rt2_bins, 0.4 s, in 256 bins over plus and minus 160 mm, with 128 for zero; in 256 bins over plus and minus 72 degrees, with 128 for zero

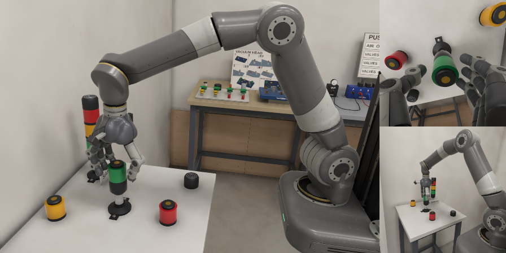R 636 72 141, 4 -6 -100, 95 -31 5, 74, tips 0 -47 176, 30 43 178, 0 51 178, -30 42 178. Base. Camera 338 769 591, 13 -91 -39, -99 -16 4

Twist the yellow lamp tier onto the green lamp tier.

0 128 128 143 128 128 129 132 128 128 128 128 127 128 128 125 128 128 127 128 128 128 128
